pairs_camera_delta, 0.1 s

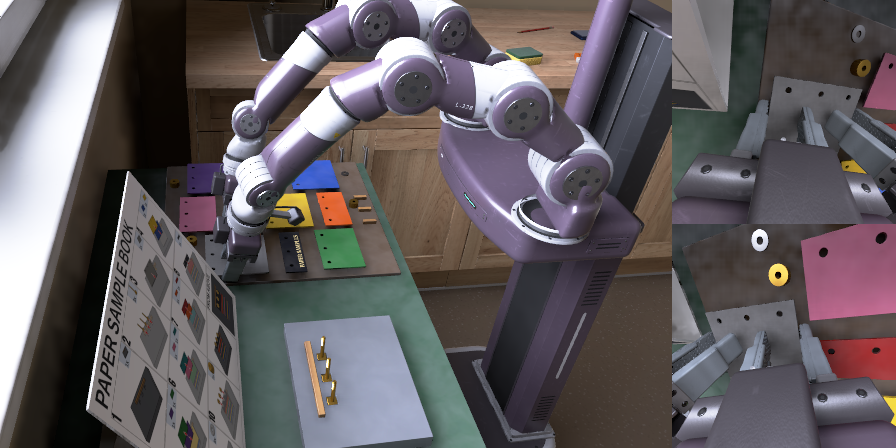R -207 19 1183, -23 92 31, -21 -36 91, 37. L -190 73 1111, -33 62 71, -16 -78 60, 37. Base. Camera 1555, 8 -81 -59

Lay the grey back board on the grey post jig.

R: position x=+0 y=+2 z=-1 rotation rx=-0.1 ry=+0.0 rz=+0.1 | L: position x=+0 y=-1 z=+2 rotation rx=+0.0 ry=-0.1 rz=+0.1 | base forward=+0 left=+0 turn_left=+0.0
